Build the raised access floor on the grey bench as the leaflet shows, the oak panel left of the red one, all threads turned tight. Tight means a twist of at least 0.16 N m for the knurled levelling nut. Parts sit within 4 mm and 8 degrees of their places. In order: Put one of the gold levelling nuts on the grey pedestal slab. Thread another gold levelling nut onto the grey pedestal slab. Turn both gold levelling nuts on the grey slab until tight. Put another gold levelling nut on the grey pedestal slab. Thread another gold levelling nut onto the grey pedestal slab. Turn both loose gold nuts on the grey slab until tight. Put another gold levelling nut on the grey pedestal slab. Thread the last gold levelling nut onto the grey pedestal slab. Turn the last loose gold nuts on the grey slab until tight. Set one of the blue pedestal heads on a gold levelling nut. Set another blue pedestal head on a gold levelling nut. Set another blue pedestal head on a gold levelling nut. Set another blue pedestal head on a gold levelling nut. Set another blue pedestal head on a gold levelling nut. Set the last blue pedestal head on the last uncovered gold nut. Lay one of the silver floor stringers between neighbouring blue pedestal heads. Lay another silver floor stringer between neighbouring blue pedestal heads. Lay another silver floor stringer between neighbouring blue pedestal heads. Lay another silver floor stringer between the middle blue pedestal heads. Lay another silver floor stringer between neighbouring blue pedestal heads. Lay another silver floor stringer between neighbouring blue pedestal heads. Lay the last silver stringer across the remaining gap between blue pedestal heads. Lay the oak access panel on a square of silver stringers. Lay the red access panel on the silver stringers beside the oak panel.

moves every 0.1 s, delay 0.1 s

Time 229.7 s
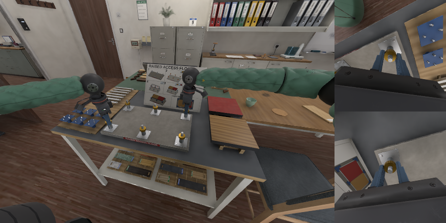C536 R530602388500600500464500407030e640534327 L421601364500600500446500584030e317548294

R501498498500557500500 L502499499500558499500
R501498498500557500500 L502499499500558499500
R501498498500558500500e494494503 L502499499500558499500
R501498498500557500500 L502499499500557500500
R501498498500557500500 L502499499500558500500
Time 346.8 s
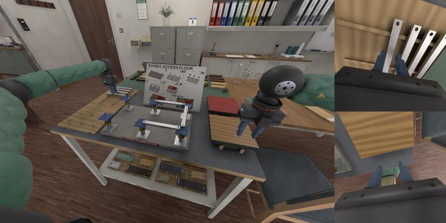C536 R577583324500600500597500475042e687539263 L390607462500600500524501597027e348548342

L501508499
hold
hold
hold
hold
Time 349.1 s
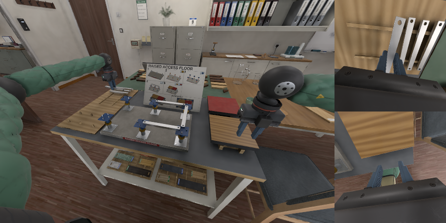C536 R577583324500600500597500475042e687539263 L393595459500600500539501592017e348544341

L531468469500518500500
L535478465500517500500
L537486462499517500500e497498497
L539492460499518499500e498497498
L539496461499517499500e499499499
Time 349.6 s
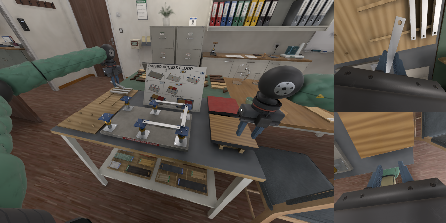C536 R577584324500600500597500475042e687540263 L410583442499600500567500574017e343541336

L539498461499517500500e500501500
L540498460500517500500e501500501
L539499460500517499500
L540499460499518499500
L540499460499518500500
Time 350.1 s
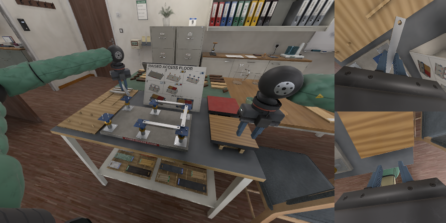C536 R577583324500600500597500475042e687539264 L430582422500600501587500549017e340540333

L539499461499517500500e508499509
L540499460500517500500e508498509
L539498461500517499500e511496511
L540499460499518499500
L539499460499518500500
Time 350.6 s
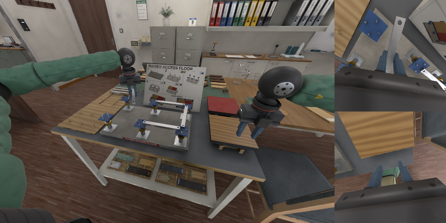C536 R577584324500600500597500475042e687539264 L451583401500600501598500519017e343540336

L539501460500518500500
L539502462500517500500e518499518
L537504464499517499500e519498518
L531507469499517500500e518500517
L521509477500514500500e514503513
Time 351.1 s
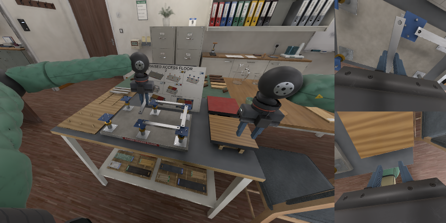C536 R577584325500600500597500475042e687539264 L470584382500600500599500487017e350538343

L511508487500508499500
L503504495
L500501498
hold
hold
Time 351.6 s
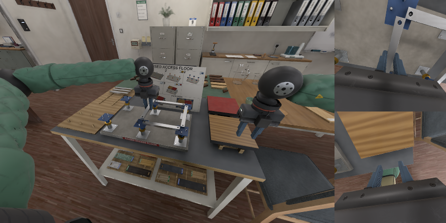C536 R577584324500600500597500475042e687539264 L475588377501600500597500477017e353539346

hold
hold
hold
L499499500
L498499500
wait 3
L500499499500500501500
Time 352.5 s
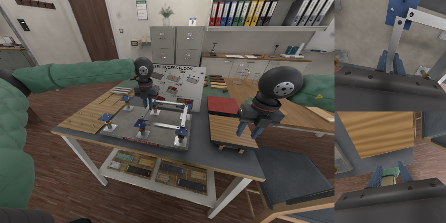C536 R577584324500600500597500475042e687539264 L474588378500600500597500477017e353539345

hold
L500501498500501501500
L500503498
L500504499
L500504499
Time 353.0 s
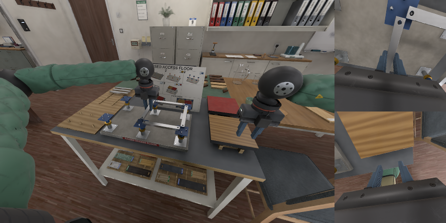C536 R577584325500600500597500475042e687539264 L475589377499600500597501476017e353539346

L500504499
L499503499
L499502499
hold
hold
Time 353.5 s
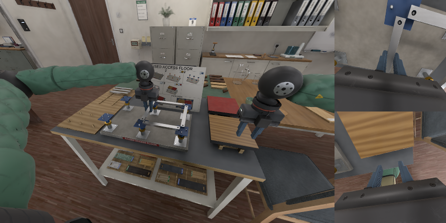C536 R577584324500600500597500475042e687539264 L474592377499600500597501476017e353541346

L500499499
hold
L500499499500500500510
hold
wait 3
L500491499
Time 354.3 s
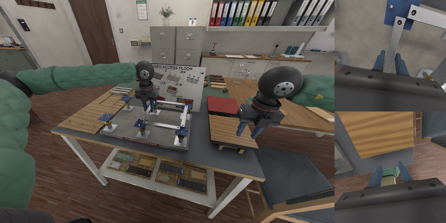C536 R577584325500600500597500475042e687539264 L475592377499600500597501476027e353541346

L500478499
L491471509500495500500
L478474524500488500500e492492492
L468482535500484499500e488495488
L465490539500483500500
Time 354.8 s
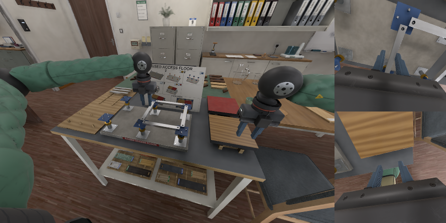C536 R577584325500600500597500475042e687540264 L469582384499600500599501487027e349537342

L463495542500482500500
L463497543501482500500
L462498542501482500500
L462498541501482500500e497501497
L464499540501483500500
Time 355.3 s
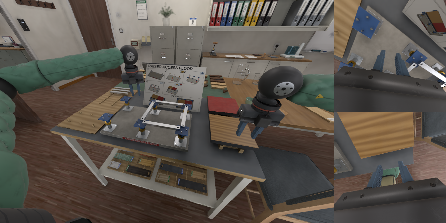C536 R577584325500600500597500475042e687539264 L451580405500600500599500517027e345539338

L463498542501482501500
L464499541500483501500
L464498542500482500500e506500506
L464499542501482500500e507499507
L465498541501483501500e510500510
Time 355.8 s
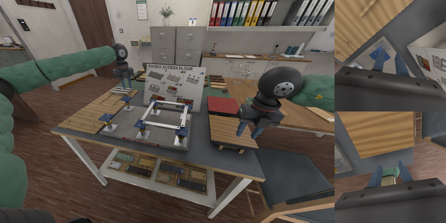C536 R577584324500600500597500475042e687539264 L432580427500600499588500548027e344539337

L465498540501483501500e511500511
L465498541501482501500e514501514
L464499542501482500500e516501516
L465502541501483500500e519502519
L466507541501483501500e521502519
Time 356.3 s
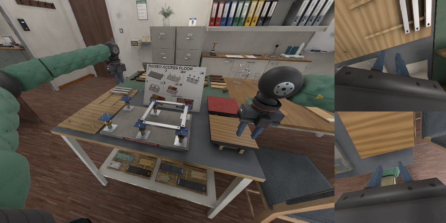C536 R577584324500600500597500475042e687539263 L412580450501600499568500573027e348539341

L467514540501483501500e523506521
L470523535501482501500e523508521
L475534530501482500500
L484537520501483500500
L492534509501483501500
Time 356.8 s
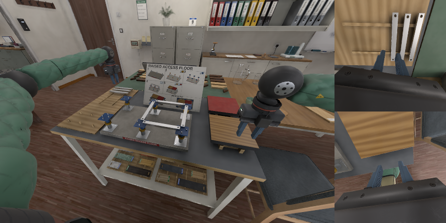C536 R577583324500600500597500475042e687539263 L395590469501600499541500591027e356542348

L498528502501487501500
L501525499
L501523499
L501521499e508509507
L501516499e509505508
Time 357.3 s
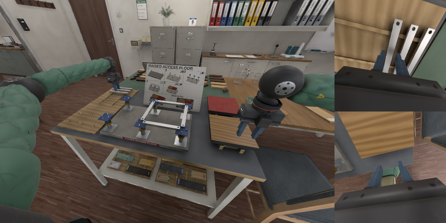C536 R577583324500600500597500475042e687539263 L393607472500600500524500597027e357548350

L501510499e509504508
L501504499e508507507
hold
hold
hold
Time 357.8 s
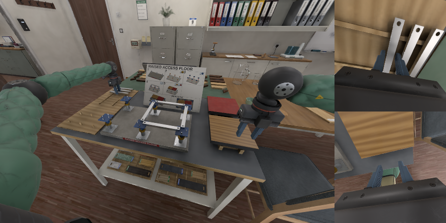C536 R577584324500600500597500475042e687540263 L393614472500600500524500597027e357551350

hold
hold
hold
L502497498
hold
hold
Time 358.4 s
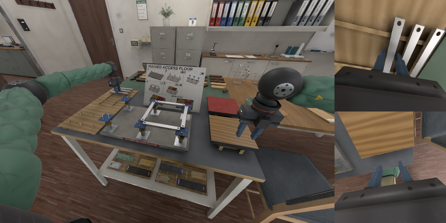C536 R577584324500600500597500475042e687540263 L393613472500600500524500597027e357551350

L501497499500499500480
hold
L500498498
hold
hold
L501492499
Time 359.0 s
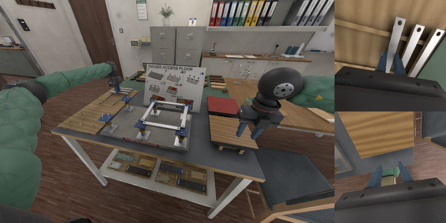C536 R577584324500600500597500475042e687540263 L393613472500600500524500597017e357551350

L501483499
L502468497
L503455493e504486502
L507449484e499482498
L511451474e493485493
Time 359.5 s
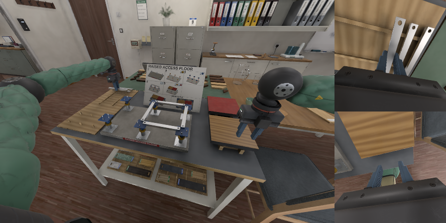C536 R577584324500600500597500475042e687540263 L394602471500600500524500597017e356547349

L516460463e487488488
L519471456
L522482451
L523489449
L523494449
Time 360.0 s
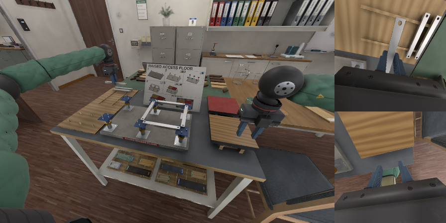C536 R577583324500600500597500475042e687539263 L402583452500600501524499597017e345540338

L524497448e485501483
L524498447
L524498447
L524499446
L523499447
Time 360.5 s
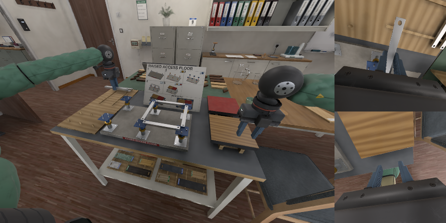C536 R577583324500600500597500475042e687539263 L414582425500600501524499597017e335541326

L523499447e492501489
L524499447e493500490
L524499447e495500492
L524499446e496500493
L524499447
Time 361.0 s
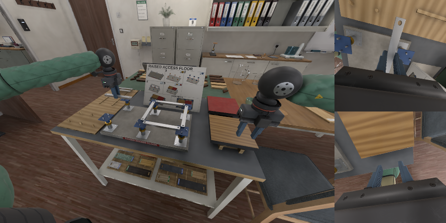C536 R577584325500600500597500475042e687540264 L425583398500600501524499597017e329543318

L524500446
L523501448
L524502447
L521505452
L518508460
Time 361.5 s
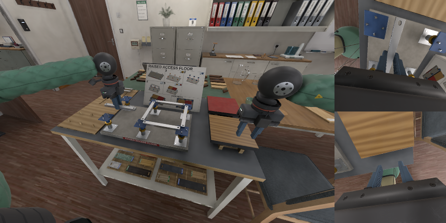C536 R577584325500600500597500475042e687540264 L438583371500600501524499597017e326543314

L513509472499500500500e502499504
L507507486
L503504494
hold
L500499499
